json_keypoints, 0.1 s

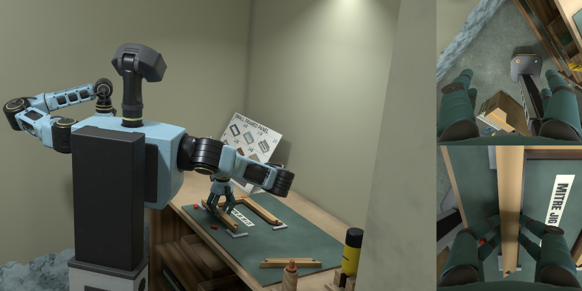R 425 -205 45, 0 -1 -100, 69 -72 1, 23, tips 19 -19 130, 19 21 131, -19 20 131, -19 -19 131. L 333 241 280, 0 0 -100, 0 -100 0, 112, tips 19 66 131, 19 -66 131, -19 -66 131, -19 66 131. Base. Camera -1313 -617 886, 92 23 -30, 26 -96 6
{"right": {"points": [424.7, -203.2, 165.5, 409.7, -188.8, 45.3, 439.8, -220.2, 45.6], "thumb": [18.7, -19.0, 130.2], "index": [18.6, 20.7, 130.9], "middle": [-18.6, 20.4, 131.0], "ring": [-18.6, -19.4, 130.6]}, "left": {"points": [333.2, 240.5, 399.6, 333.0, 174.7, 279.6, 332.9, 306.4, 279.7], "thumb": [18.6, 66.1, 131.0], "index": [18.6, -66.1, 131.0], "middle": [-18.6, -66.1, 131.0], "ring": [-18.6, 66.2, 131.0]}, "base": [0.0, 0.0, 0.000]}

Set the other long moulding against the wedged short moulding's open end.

{"right": {"points": [426.0, -204.5, 160.5, 416.1, -195.3, 40.3, 436.1, -216.3, 40.6], "thumb": [18.7, 1.1, 121.5], "index": [18.6, -11.1, 114.6], "middle": [-18.6, -10.4, 115.4], "ring": [-18.6, 10.5, 115.5]}, "left": {"points": [333.3, 240.5, 399.6, 333.0, 174.7, 279.6, 332.9, 306.4, 279.6]}, "base": [0.0, -0.1, 0.000]}
